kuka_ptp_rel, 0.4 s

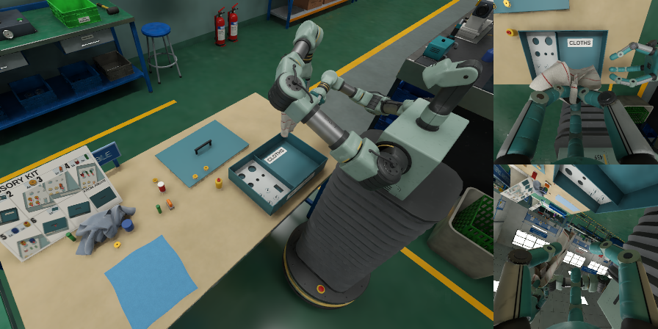R joints 47 36 -38 92 -88 91 1, 483 -67 296, -17 94 -30, -98 -18 1, 49, tips 0 -33 146, 28 16 146, -28 16 147. L joints 114 18 -89 86 -111 125 -34, 491 56 450, 0 0 -100, 50 -87 0, 4, tips 0 4 146, 8 -10 146, -11 -6 145. Torso joints 455. Base. Camera -1 855 1062, 43 -47 -77, -69 -72 5

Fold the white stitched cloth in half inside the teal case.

R: PTP_REL {A1 -0.48, A2 -0.91, A3 -0.36, A4 0.62, A5 -0.61, A6 -1.22, A7 0.98}
R: GRIP(49.6)
L: GRIP(33.6)
